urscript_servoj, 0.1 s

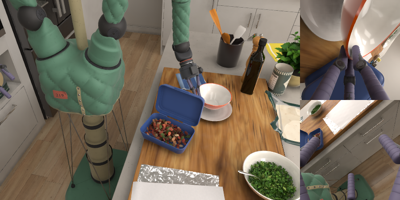R joints 7 -3 33 113 68 45 37, 456 -42 375, 29 83 -47, 96 -27 11, 102. L joints 113 -7 59 103 -80 -50 -24, 31 565 132, 53 44 -72, -18 89 41, 9. Torso joints 455. Camera 985 541 905, -74 -15 -65, -21 98 1
servoj([0.1177, -0.0468, 0.5787, 1.9700, 1.1929, 0.7774, 0.6482]) # right
rq_move(0) # right
servoj([1.9777, -0.1306, 1.0353, 1.7904, -1.4039, -0.8682, -0.4261]) # left
rq_move(233) # left
set_torso([0.455])

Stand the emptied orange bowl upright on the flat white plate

servoj([1.9762, -0.0982, 1.0661, 1.7567, -1.3655, -0.8855, -0.4669]) # left
rq_move(255) # left
